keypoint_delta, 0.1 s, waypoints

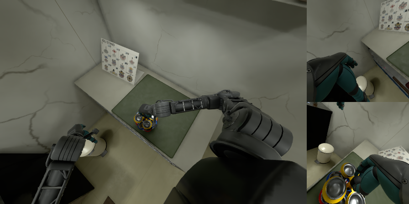R -53 662 234, 0 100 0, -88 0 48, 22, tips 13 28 124, 23 65 124, 6 67 124, -10 43 55. L -346 566 95, 0 100 0, 76 0 -65, 96, tips 15 12 123, 21 -106 124, 4 -106 125, -13 -107 122. Base. Camera 1673, 0 89 45, 100 0 0

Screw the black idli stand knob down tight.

R500504502488500509511500491t513537483i498484494m500483493r500500500 L500499500 B499500500
